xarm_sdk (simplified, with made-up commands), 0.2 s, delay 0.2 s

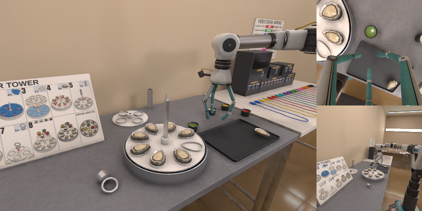R 489 -250 929, 0 0 -100, -28 -96 0, 58, tips 0 -36 199, 30 17 200, -31 18 200. Base. Camera 185 405 1253, 65 -65 -38, -70 -71 1
arm.set_servo_cartesian([489.5, -250.4, 928.8, -179.8, -0.2, -16.5])
arm.set_gripper_position(281)
arm.move_thumb(0.0, -35.6, 199.3)
arm.move_index(30.3, 17.3, 199.6)
arm.move_middle(-30.7, 17.5, 199.7)
base.move(0.0, 0.0, 0.0)

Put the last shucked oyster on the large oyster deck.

arm.set_servo_cartesian([400.8, -354.0, 922.2, -179.9, 0.4, -3.6])
arm.set_gripper_position(282)
arm.move_thumb(0.0, -35.4, 200.0)
arm.move_index(30.5, 17.5, 199.6)
arm.move_middle(-30.1, 17.0, 199.7)
base.move(-0.1, 0.0, 0.0)
